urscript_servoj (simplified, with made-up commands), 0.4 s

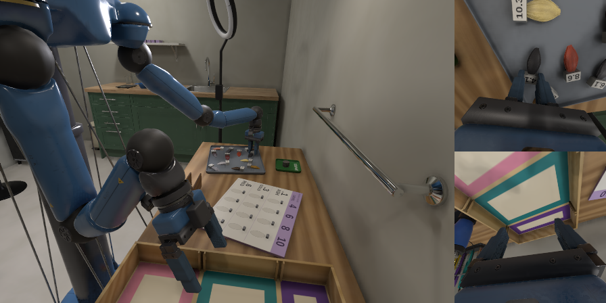R joints 15 5 137 0 -114 0, 462 -316 189, 44 -12 -89, 25 97 0, 94. L joints 42 41 51 0 -92 26, 515 605 24, 0 0 -100, -92 38 0, 25. Torso joints 638. Base. Camera 539 -617 540, -13 91 -39, 99 15 2
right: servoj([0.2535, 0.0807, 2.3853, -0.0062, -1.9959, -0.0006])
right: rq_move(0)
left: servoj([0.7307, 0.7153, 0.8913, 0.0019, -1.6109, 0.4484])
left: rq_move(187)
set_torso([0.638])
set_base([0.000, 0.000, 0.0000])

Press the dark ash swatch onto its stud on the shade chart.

right: servoj([0.2542, 0.0811, 2.3841, -0.0056, -1.9953, -0.0009])
left: servoj([0.6883, 0.6669, 1.0890, 0.0017, -1.7564, 0.4122])
left: rq_move(224)
set_base([0.000, 0.000, -0.0002])
